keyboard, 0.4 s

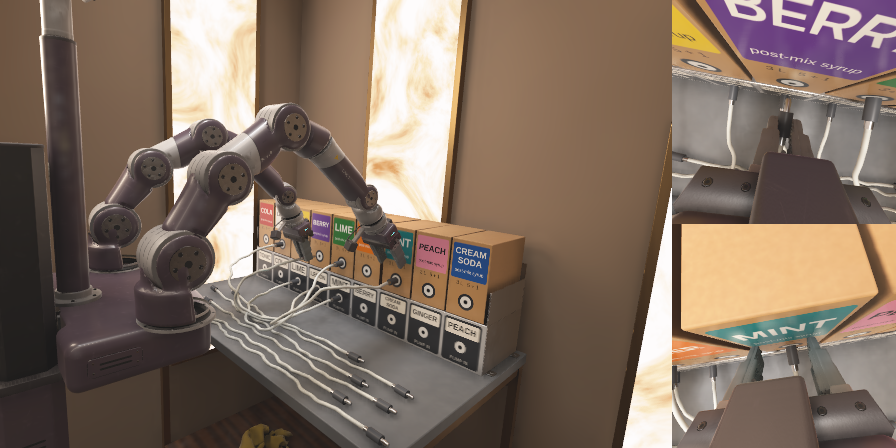R 165 263 1041, 44 80 41, 69 0 -73, 56. L -83 314 1239, 30 91 29, 69 0 -72, 16. Base. Camera 488, 1 16 99, 100 -5 0

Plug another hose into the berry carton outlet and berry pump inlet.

R> a25 r2 s17 k2 e3 j3 x22 L> d1 x16
